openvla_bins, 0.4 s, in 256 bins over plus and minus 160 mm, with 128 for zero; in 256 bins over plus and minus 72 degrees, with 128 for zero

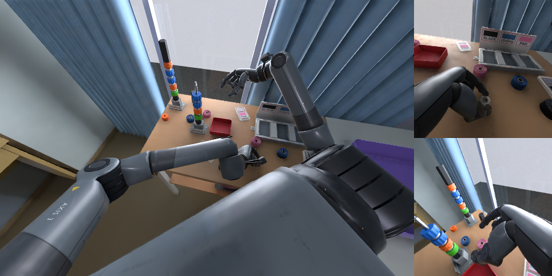R 90 -212 609, -69 66 32, -39 -70 60, 33, tips 17 12 123, 27 80 125, 6 44 75, -13 40 66. L 220 98 609, 68 47 56, 2 75 -66, 8, tips 17 -29 123, 25 -62 125, 6 -44 72, -13 -40 64. Base. Head -27 56. Camera 579, 0 -56 -83

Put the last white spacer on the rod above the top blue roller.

128 128 128 128 128 128 87 128 128 128 128 128 128 128 128 128 128 128 128 104 90 105 128 123 121 0 128 129 128 128 127 128 128 128 126 128 127 126 128 128 128 128 128
